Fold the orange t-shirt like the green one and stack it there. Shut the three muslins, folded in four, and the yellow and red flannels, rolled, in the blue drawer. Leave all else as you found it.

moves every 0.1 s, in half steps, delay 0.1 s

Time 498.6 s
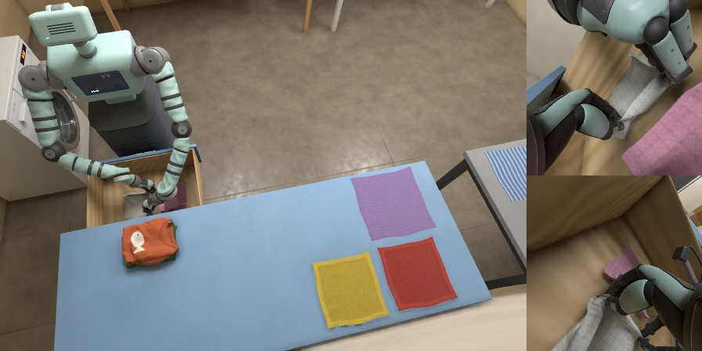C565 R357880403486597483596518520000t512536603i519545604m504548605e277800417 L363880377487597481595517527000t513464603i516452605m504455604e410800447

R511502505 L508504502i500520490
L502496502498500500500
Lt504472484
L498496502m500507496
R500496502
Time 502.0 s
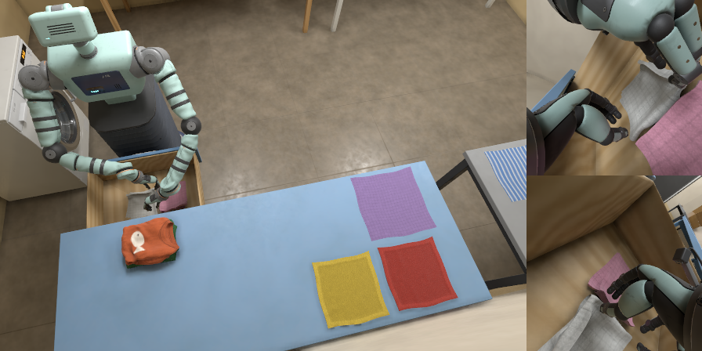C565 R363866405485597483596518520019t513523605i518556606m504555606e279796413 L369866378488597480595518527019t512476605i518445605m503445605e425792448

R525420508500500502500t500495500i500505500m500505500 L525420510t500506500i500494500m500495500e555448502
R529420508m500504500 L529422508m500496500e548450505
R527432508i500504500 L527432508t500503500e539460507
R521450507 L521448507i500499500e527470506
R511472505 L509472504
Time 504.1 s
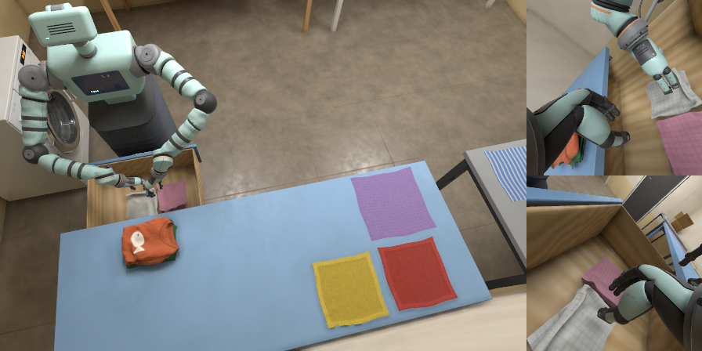C565 R350856396495600498598505519034t513516605i518563605m504563606e263791410 L383828384507600493570500571030t512482604i518439605m503439605e446752447

R467524482509500498500 L504480509503466503500
R471524483509500498500 L504482509502466502500
R472524486509502498500 L504484509501466504500
R474524486507502497500 L504484509501466504500
R478524489505500497500 L503484507502466502500
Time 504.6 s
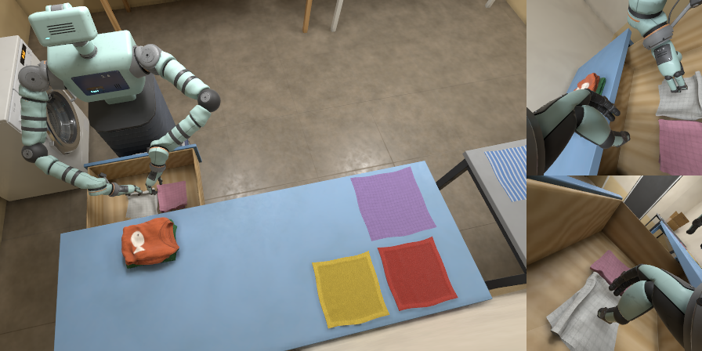C565 R343863392497600507598501519034t513516605i518563605m504563606e260794413 L385824386505600497543501590030t512482604i518439605m503439605e448754451

R479526491504500499500 L502488509502466502500
R483526492504502499500 L502490509502466502500
R489524495 L502490509502466502500
R492524498 L502490509502466502500
R494524501500500500500 L502490511500468502500e493500492
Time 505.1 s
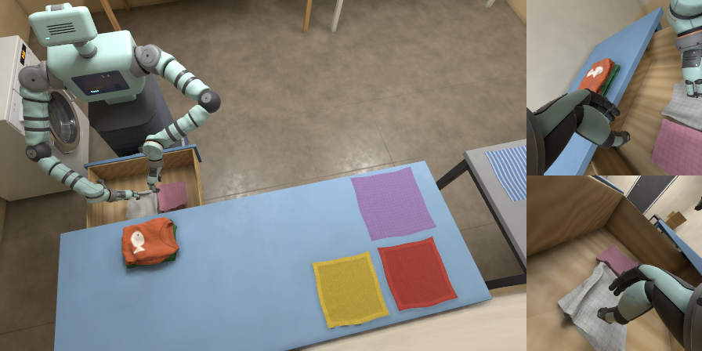C565 R339871390499599510598500518034t513516605i518563605m504563606e262798416 L386822388503600500512500599030t512482604i518439605m503439605e448756450

R495526503 L501492513500468502500e494500490
R497526505 L501494513499466504500
R497524505 L502494511499468504500
R499516504 L500492508500474502500
R498512508 L500496508500480502500
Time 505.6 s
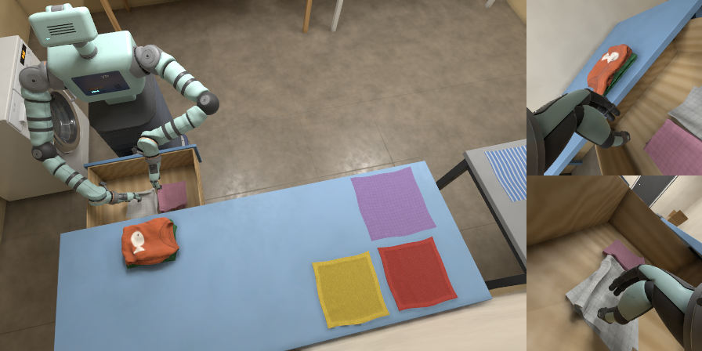C565 R338878390499599510598499518034t513516605i518563605m504563606e265801418 L386821391500600500483500598030t512482604i518439605m503439605e446757448

R494506517 L499496504500490500500
R494502525
R493498531
R492496535 L500498502
R490496535
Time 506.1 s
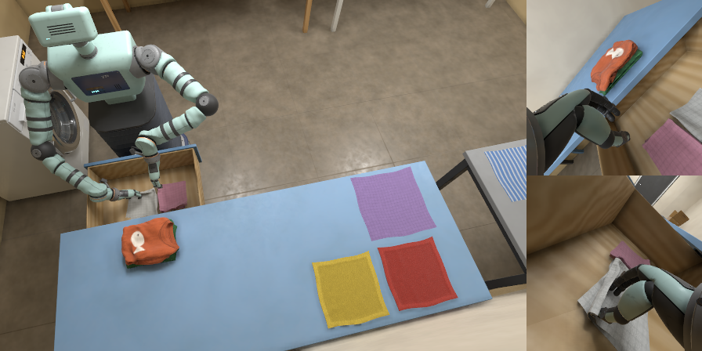C565 R337880397499600510598500518034t513516605i518563605m504563606e260802420 L386821391500600500478500598030t512482604i518439605m503439605e446757448

R493498533
R493498533
R493498533
R493496529
R494492525e488492499
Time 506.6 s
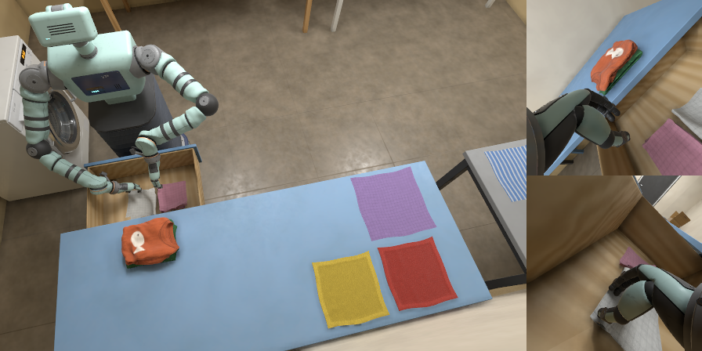C565 R335880405499600510598500518034t513516605i518563605m504563606e255803423 L386821391500600500478500598030t512482604i518439605m503439605e446757448

R496476518e488486491
R499458506
R502440492
R503432484
R503454488
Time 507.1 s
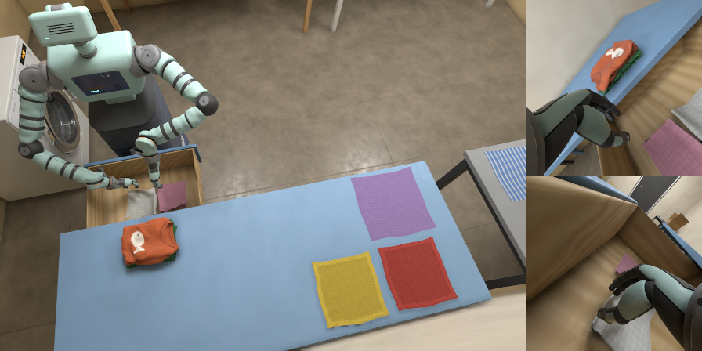C565 R335868405499600510598500518034t513516605i518563605m504563606e250797418 L386821391500600500478500598030t512482604i518439605m503439605e446757448

R501482496
hold
hold
hold
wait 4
R498480498498502500500t500501500i500499500m500499500
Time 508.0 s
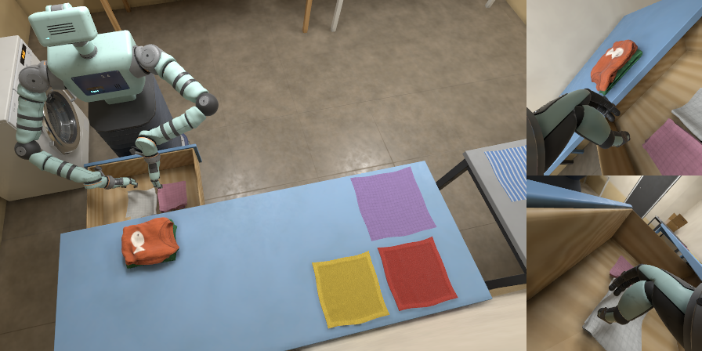C565 R335866405499599510598500518034t513516605i518563605m504563606e250796418 L386821391500600500478500598030t512482604i518439605m503439605e446757448

R500460492496504501500
R499438487492506500500
R500422484490510498500t500501500
R498416481490514498500i500499500m500499500
R497418479492516500500
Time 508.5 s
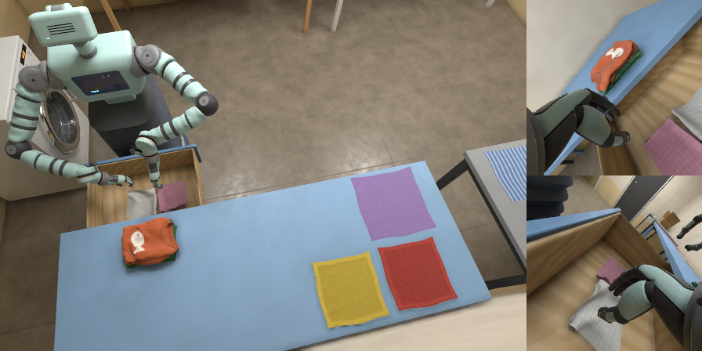C565 R335849400500600503600500510031t513517605i518561605m504562606e244787414 L386821391500600500478500598030t512482604i518439605m503439605e446757448

R495424474494522501500
R492432472498528500500
R490444473500530500500
R489456477500530500500
R488464479500532500500
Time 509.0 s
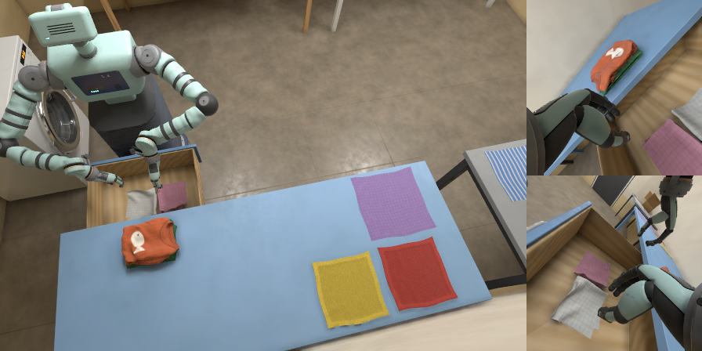C565 R332833393500600500599500484031t513518605i518561605m504561606e239779411 L386821391500600500478500598030t512482604i518439605m503439605e446757448

R488468481500532500500
R488472481500532500500
R487476483500532500500
R487480485498532500500
R489480485498532500500
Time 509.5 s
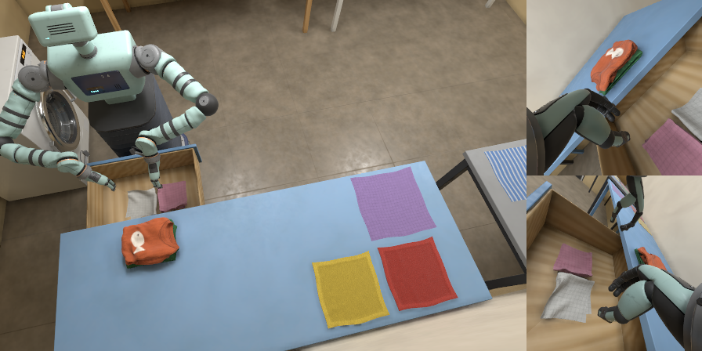C565 R329826387500600500589500455031t513518605i518561605m504561606e236777412 L386821391500600500478500598030t512482604i518439605m503439605e446757448

R489482485500532500500
R489486485500532500500
R489488485500532500500
R489490485500532500500
R490490488500532502500
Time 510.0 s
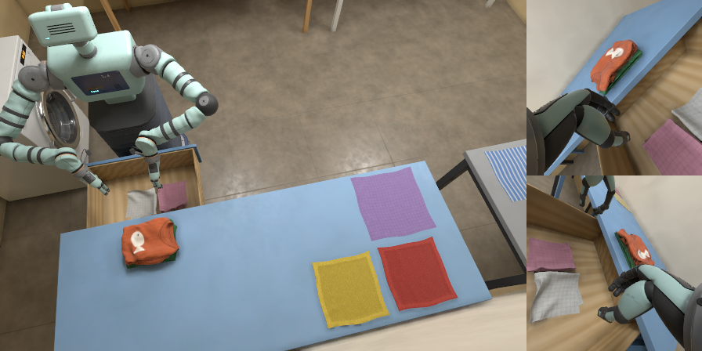C565 R326823382500600500571500430031t513518605i518561605m504561606e236777413 L386821391500600500478500598030t512482604i518439605m503439605e446757448

R490490488500530502500
R490492488498530500500
R490492490498532500500
R490492490500532500500
R492494490500532500500
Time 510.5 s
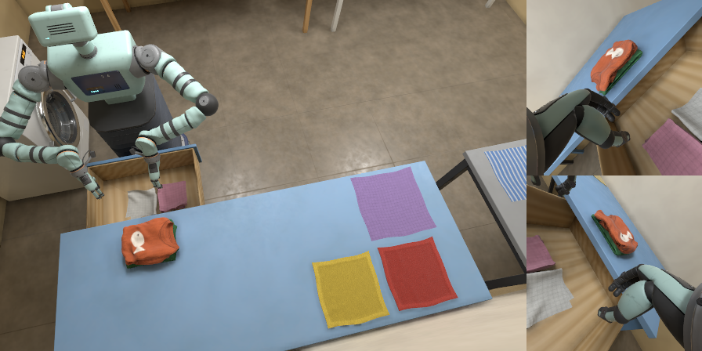C565 R323821379500600500547500412031t513518605i518561605m504561606e238779412 L386821391500600500478500598030t512482604i518439605m503439605e446757448

R492496492500532502500
R492496492500530502500
R495496495500526500500
R497496497498518500500
hold
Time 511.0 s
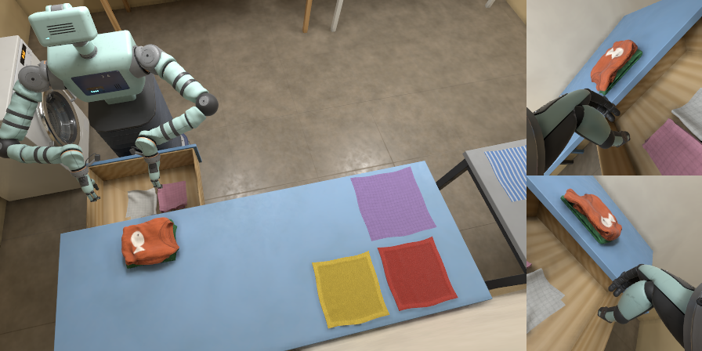C565 R321821376500600500523500403031t513518605i518561605m504561606e242781411 L386821391500600500478500598030t512482604i518439605m503439605e446757448

R500496502500502500500
hold
R500498502
hold
B500506500
B500516500
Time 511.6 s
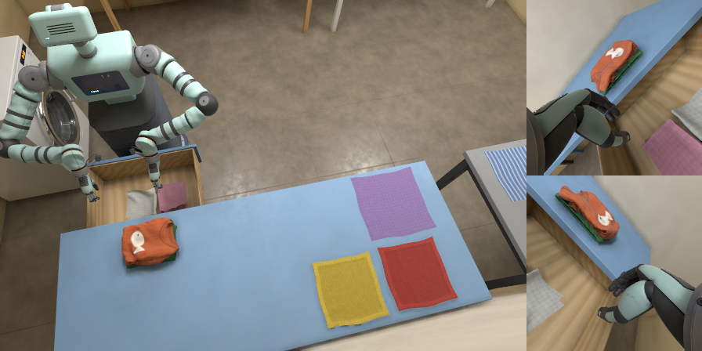C565 R321821376500600500522500402031t513518605i518561605m504561606e243781411 L386821391500600500478500598030t512482604i518439605m503439605e446757448

B500527500
B500537500
B499546500
B499553500
B500559500
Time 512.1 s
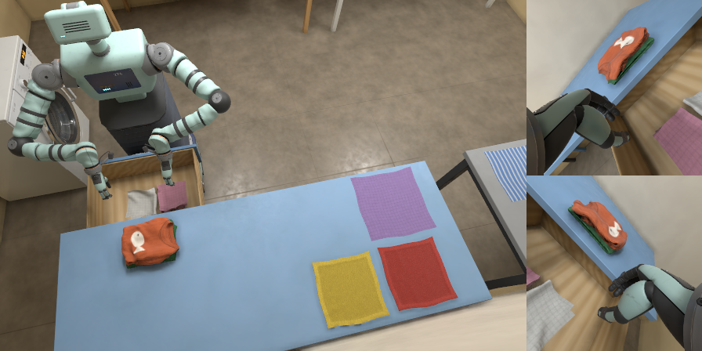C565 R340821380500600500522500403031t513518605i518561605m504561606e264781416 L405821395500600500478500598030t512482604i518439605m503439605e468757453

B500563500
B499565501
R502496502 B499565501
B500564500
B500560500
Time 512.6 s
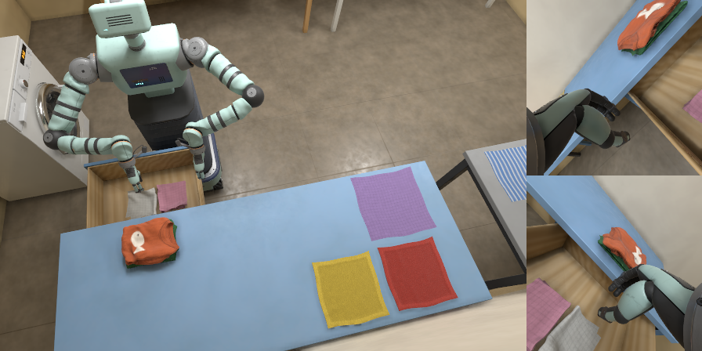C565 R375821388500600500522500403031t513518605i518561605m504561606e298781424 L440821403500600500478500598030t512482604i518439605m503439605e502757461

B500554500
B500547500
B499538500
B499528500
B500518500
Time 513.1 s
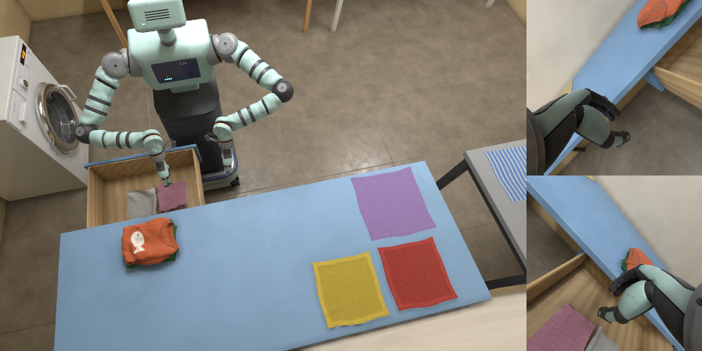C565 R401821394500600500522500403031t513518605i518561605m504561606e321781430 L466821409500600500478500598030t512482604i518439605m503439605e525757466

B500508500
B502507501
B504517500
B507529500
B509540500
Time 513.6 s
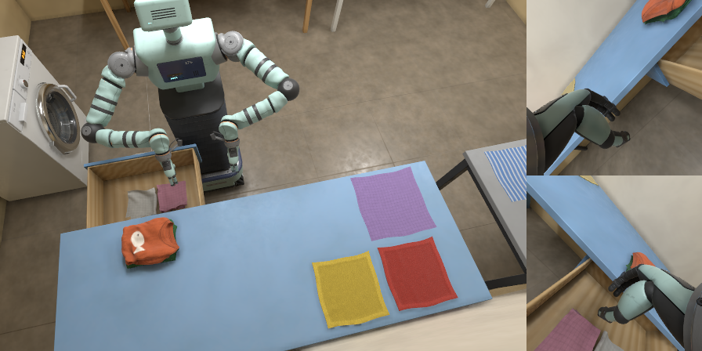C565 R406821395501600500522500403031t513518605i518561605m504561606e331781430 L471820410501600500478500598030t512482604i518439605m503439605e535757467

B511550500
L507498504 B513557500
B514560500
B514560500
B513559500
